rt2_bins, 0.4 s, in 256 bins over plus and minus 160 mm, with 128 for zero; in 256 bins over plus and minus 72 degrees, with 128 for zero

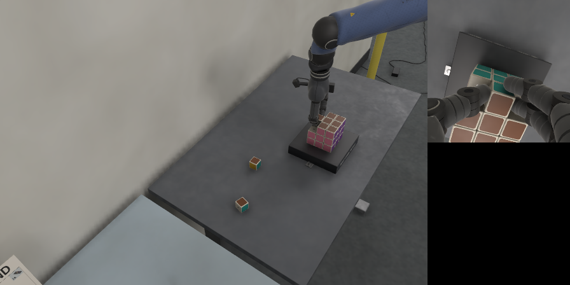R 783 -311 136, -2 -5 -100, 47 -88 3, 19, tips 0 -21 176, 15 15 176, -15 25 179. Base. Camera 199 557 1013, 59 -41 -70, -64 -77 -8

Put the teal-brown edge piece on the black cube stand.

0 128 128 127 128 129 128 220 128 120 130 128 129 128 128 139 131 128 128 128
